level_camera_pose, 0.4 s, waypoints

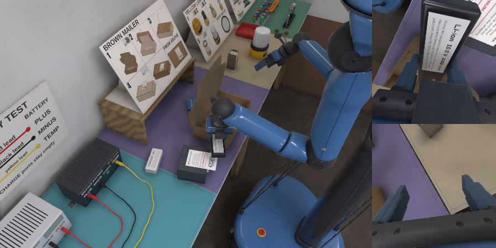R 390 907 1189, -54 81 25, 73 29 62, 94. L 126 885 722, 2 96 29, -100 2 1, 52. Base. Camera 1012, 0 75 66, 100 -1 0
R598727547446581525573529562094 L531721431502596529400502501052 B500500500

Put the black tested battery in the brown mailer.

L547726467517593533410501544037
